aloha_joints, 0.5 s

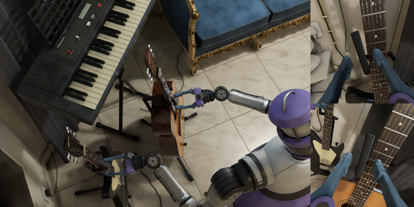R joints 40 -6 -53 64 84 -27 114, 547 226 709, 30 94 -18, 95 -28 15, 44. L joints -10 15 22 109 126 60 77, 381 641 699, 31 94 -14, 94 -29 16, 44. Torso joints 44. Camera -197 594 2368, 42 -14 -90, -39 -92 -4
[-0.166, 0.258, 0.392, 1.896, 2.201, 1.039, 1.346, 0.44, 0.700, -0.110, -0.922, 1.117, 1.469, -0.465, 1.983, 0.44, 0.044]

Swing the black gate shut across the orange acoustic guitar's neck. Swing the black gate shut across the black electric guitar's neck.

[-0.154, 0.279, 0.402, 1.862, 2.216, 1.023, 1.355, 0.08, 0.729, -0.136, -0.950, 1.058, 1.530, -0.440, 1.939, 0.09, 0.044]
